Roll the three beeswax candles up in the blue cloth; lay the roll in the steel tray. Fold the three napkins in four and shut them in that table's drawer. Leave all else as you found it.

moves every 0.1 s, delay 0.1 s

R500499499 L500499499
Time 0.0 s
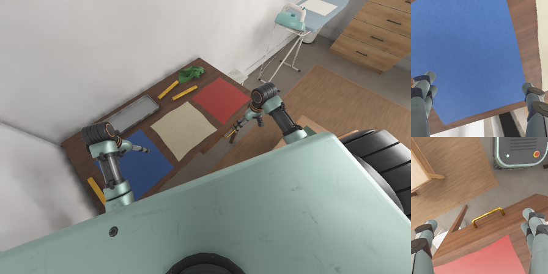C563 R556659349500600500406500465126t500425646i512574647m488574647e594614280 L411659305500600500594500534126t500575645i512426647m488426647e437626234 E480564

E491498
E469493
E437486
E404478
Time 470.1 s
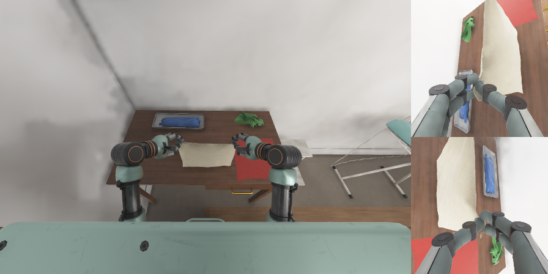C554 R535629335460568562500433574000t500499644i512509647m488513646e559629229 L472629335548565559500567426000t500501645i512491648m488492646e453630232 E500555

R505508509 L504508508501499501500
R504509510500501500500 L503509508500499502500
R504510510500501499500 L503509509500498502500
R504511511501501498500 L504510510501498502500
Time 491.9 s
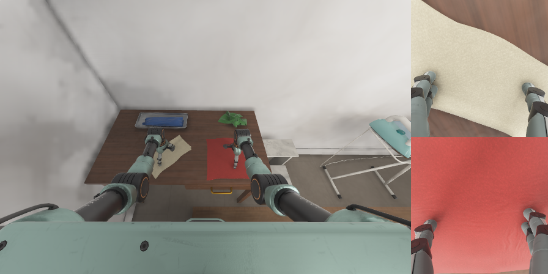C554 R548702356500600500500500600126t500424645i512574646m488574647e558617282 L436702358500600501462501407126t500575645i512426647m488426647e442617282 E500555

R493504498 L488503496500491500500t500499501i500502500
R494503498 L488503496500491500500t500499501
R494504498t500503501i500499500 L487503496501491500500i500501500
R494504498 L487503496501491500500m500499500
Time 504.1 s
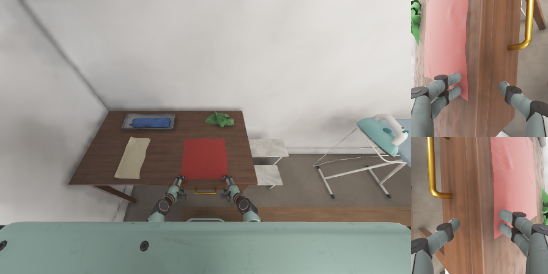C554 R529710313469567567500429571060t500461646i512538646m488538646e548625210 L465709313528567569500572431057t500538646i512464647m488464647e448625209 E500555

R500504499501500500500t500505499i500496500m500496500 L500503499501500501500t500495499i500504499m500504499
R500504499502500500500t500503500i500497500m500496500 L500503499502500501500t500497500i500503500m500504500
R500502498503500500500t500503500i500496500m500500501 L501501498503500500500t500497500i500503500
R500502497503500500500t500504500i500497500m500495500 L501501497t500492498i500506499m500508499
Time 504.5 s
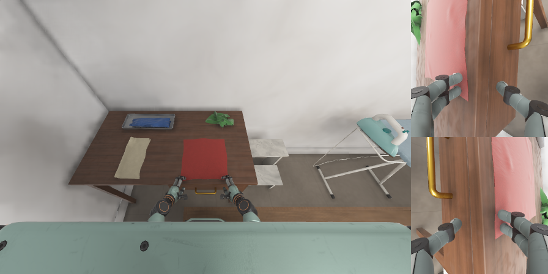C554 R529710313469565570500427568055t500465645i512534647m488539647e549625210 L465709312528565571499574433050t500534645i512467646m488465647e448624208 E500555

R500501497502500500500t500503500i500497500m500497500 L500501497502500500500t500499500i500500501m500501500
R500501497502500500500t500505500i500495500m500495500 L500501497503500500500t500495500i500504500m500504500
R500501497503500500500m500495500 L500501497503500500500t500499501
R500501497503500500500t500505500i500495500m500491500 L500501498502500500500t500496501i500505500m500505500
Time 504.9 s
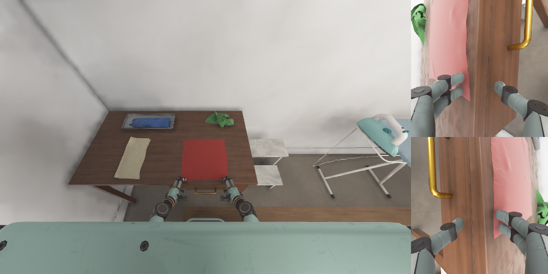C554 R529710312470562572500424566047t500469645i512531647m488536647e549624209 L465709312527562573499576435043t500529645i512470646m488468647e448624207 E500555

R500500497503500500500t500503500i500498500m500498500 L500501498502500500500i500504500m500505500
R500500497t500507499i500494499m500494499 L500500498503500500500t500496500i500505500m500505500
R500501497502500500500t500503500i500496500m500495500 L500500497503500500500m500505500
R500501498503500500500t500504500i500495500m500491500 L500501497503500500500t500496500i500505500m500505500
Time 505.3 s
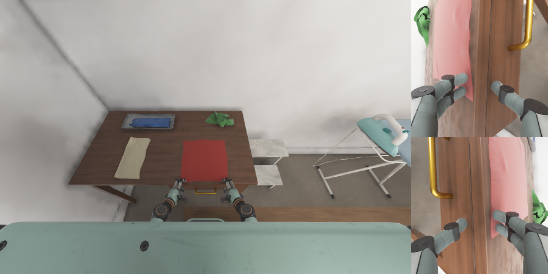C554 R529709311470559575500422562036t500475645i512525646m488530647e549624207 L465708311527559576499579439033t500525646i512476646m488474647e448624206 E500555

R500501497503500500500i500496500m500495500 L500501498m500505500
R500501497503500500500t500504500i500495500m500494500 L500501498502500500500t500497499i500502499m500502499
R500501497503500500500m500494499 L500501498503500500500t500492497i500505498m500507498
R500501498503500500500t500504500i500496500 L500501497503500500500t500495500i500504500m500505500
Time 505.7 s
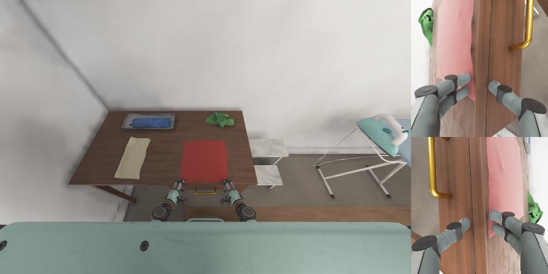C554 R529708310470556577500419559028t500478645i512521646m488526647e549623207 L465708310527557578499581441025t500521645i512480646m488477646e448623206 E500555

R500501498502500500500t500503500i500496500m500494499 L500500497502500500500
R500501497502500500500t500504500i500495500m500495500 L500501498502500500500t500498502m500503501
R500500498502500500500t500504500m500495500 L500501498502500500500i500503501m500505500
R500500498t500504500i500495500m500492500 L500500498t500496500i500504501m500505500
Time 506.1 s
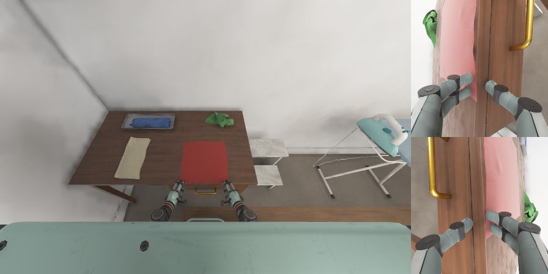C554 R529708309470554579500417556018t500483645i512516647m488521647e549623206 L465707309527554579499583444017t500517646i512483647m488482647e448623205 E500555

R500500498t500504500m500495500 L500500498i500504501m500506500
R500500498t500504500i500495500m500494500 L500500499t500497499i500502499m500503499
Rt500504500m500494499 L500500499t500492497i500506498m500506498
R499500498t500504500i500495500m500494499 L500500498t500495500i500506500m500506500
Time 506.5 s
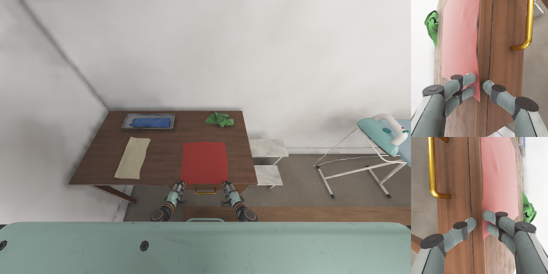C554 R529707309470554579500417556009t500488645i512512647m488517647e549623205 L465706309527554579499583444006t500510644i512488646m488487646e448622204 E500555

R499500498t500504500i500495500m500493499 L501500498i500504500
R500500498t500504501i500495500 L501500498t500498501i500504500m500504500
Rt500504501i500494500m500494500 Lt500496500i500505500m500506499
Rt500505500i500494499m500494499 Lt500496500m500507499
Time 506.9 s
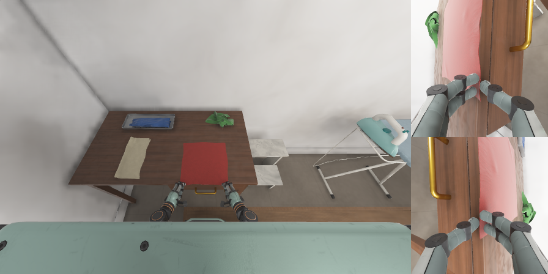C554 R528706308470554579500417556001t500492646i512507647m488513648e548622204 L465705309527554579499583444000t500507645i512493647m488490647e448622203 E500555

Rt500506499i500494499m500493499 L500503499t500496500i500505500
Rt500505499i500496499m500497499 Lt500495500i500506499m500507499
Rt500508496i500493497m500492497 L500504499500500500500t500494499i500507499m500502499
R500504500t500514493i500488495m500487495 Lt500493497i500507497m500508497
